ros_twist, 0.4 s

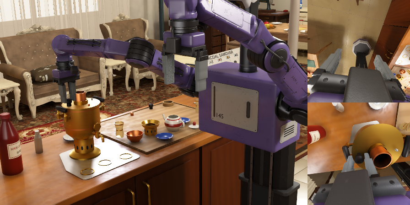R 429 -585 1191, 0 0 -100, -100 -3 0, 32. L 561 170 1409, 0 0 -100, 0 -100 0, 94. Base. Camera 1333 890 1684, -65 -70 -29, -73 69 -3

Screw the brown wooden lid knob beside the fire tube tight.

right_twist: {linear: {x: 0.001, y: -0.001, z: 0.002}, angular: {x: 0.00, y: 0.00, z: 2.00}}
right_gripper: {position: 0.032}
left_twist: {linear: {x: 0.000, y: 0.000, z: 0.000}, angular: {x: 0.00, y: 0.00, z: 0.00}}
left_gripper: {position: 0.094}
cmd_vel: {linear: {x: 0.000, y: 0.000}, angular: {z: 0.000}}
